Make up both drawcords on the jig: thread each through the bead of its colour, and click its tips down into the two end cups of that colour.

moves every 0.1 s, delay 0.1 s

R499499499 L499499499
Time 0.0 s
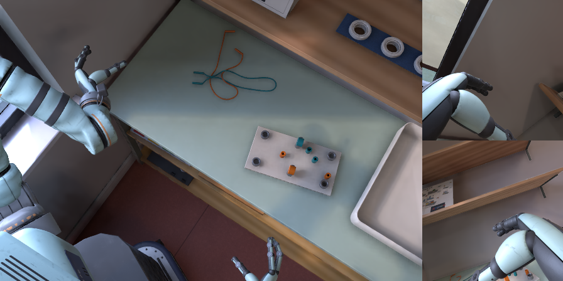C571 R528762271466521591583461540080t513490603i518589604m503590605e499782156 L442719375545522587589487457080t513510603i518411604m503411605e385672343

L499498499m500501500
Li498500500m500516499
Li496500500m500537488
Li496500500m501547468
Li497500500m502535463
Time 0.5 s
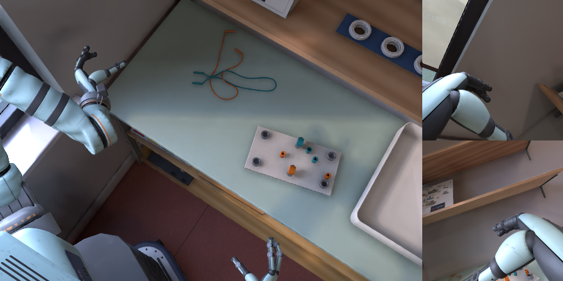C571 R528762271466521591583461540080t513490603i518589604m503590605e499782156 L442719375545523587589487457073t513510603i515411604m503438599e385672343

hold
Lm501504488
Lm500501494
Lm500500496
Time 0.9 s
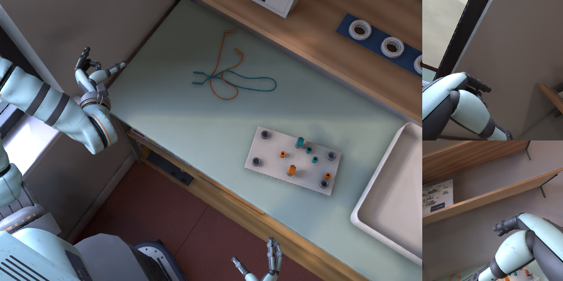C571 R528762271466521591583461540080t513490603i518589604m503590605e499782156 L442719375545523587589487457060t513510603i513411604m505463566e385672343

Rm500499500 Lm500500497
Ri498500500m500484499
Ri496500500m500463488
Ri496500500m501453468
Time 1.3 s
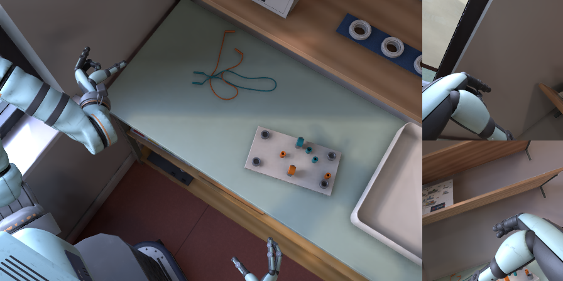C571 R528762271466521591583461540080t513490603i517589604m503580605e499782156 L442719375545523587589487457061t513511603i513411604m505463562e385672343

Ri497500500m502465463
hold
Rm501496488
Rm500498494
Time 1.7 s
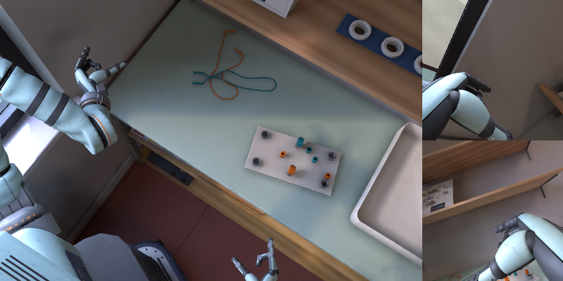C571 R528762271466521591583461540060t513490603i513589604m505537568e499782156 L442719375545523587589487457061t513511603i513411604m505463562e385672343

Rm500500496
Rm500500497 B504498500
B514493500
B527486499
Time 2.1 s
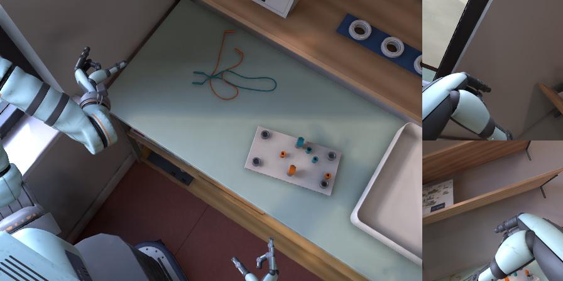C571 R529761271466521591582460540060t513489603i513589604m505537563e500782156 L443719375545522587589487457061t513511603i513411604m505463562e386672344

B538480498
B546476498
B550474499
B549475499
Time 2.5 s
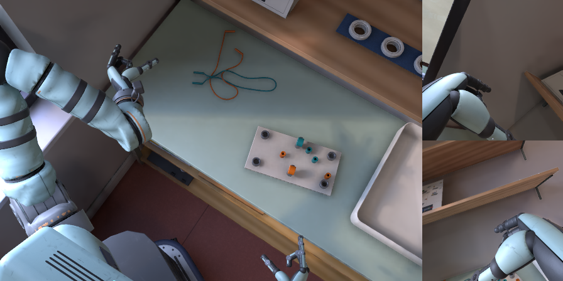C571 R550762273466521592583461540060t513489603i513589604m505537562e517782157 L464719377545522586589487457061t513511603i513411604m505463562e404672345

B543478498
B533483499
B521489500
hold
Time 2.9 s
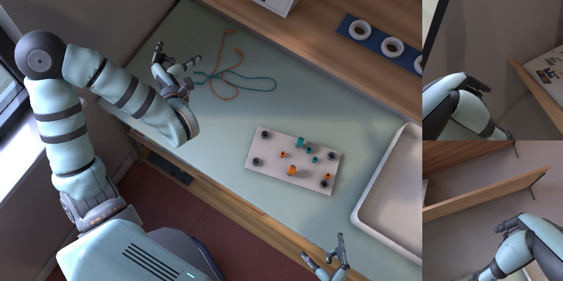C571 R570762274466521592583461540060t513489603i513589604m505537562e537782159 L485719379545523586589488456061t513511603i513411604m505463562e424672348

R494496500
hold
hold
hold
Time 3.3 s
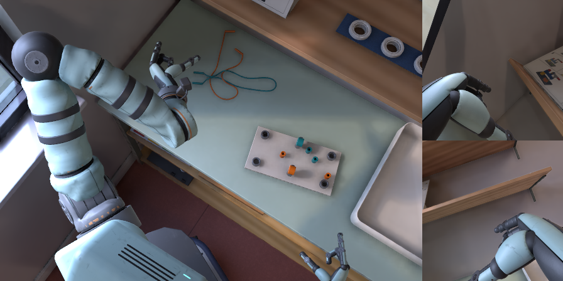C571 R569761274466521592583460540060t513489603i513589604m505537562e540782159 L483718378546522586589487456061t513511603i513411604m505463562e426672348

hold
hold
hold
hold
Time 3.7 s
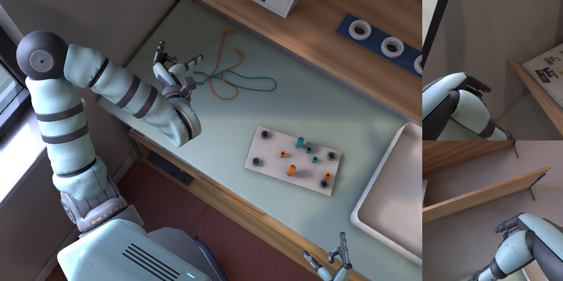C571 R571762275466521592583461540060t513489603i513589604m505537562e540782160 L485719379545523586589487456061t513511603i513411604m505463562e427672348

hold
R500504502502499508500t500503501i500497501 L498497498498497492500t500497501i500503501
R502510505504497517500t500508501i500492501 L498495497495495483500t500492501i500508501
R502513507506496526500t500511497i500489496 L497494495491492475500t500489497i500511496
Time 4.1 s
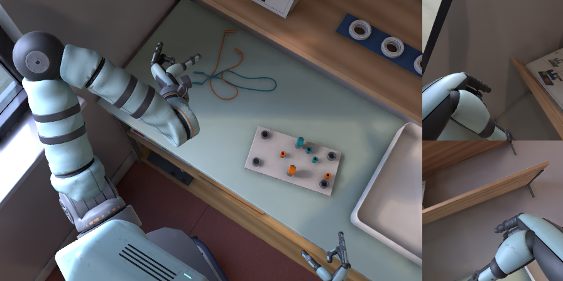C571 R570763275463516592585467540058t513491604i513587604m505537562e540782160 L484718378545520587589479459058t513509604i513413604m505463562e427672348

R501514509508495532500t500511493i500487490e507499505 L495493493489489468500t500489493i500513490
R501513509510494534500t500511488i500489487e496509512 L494493491488487465500t500489488i500511487
R502511509511494535500t500510489i500490491e480521521 L494494490487487466500t500490489i500510491
R503509509512495536500t501512493i501490496e475523525 L495495489486487466500t501488493i501510496
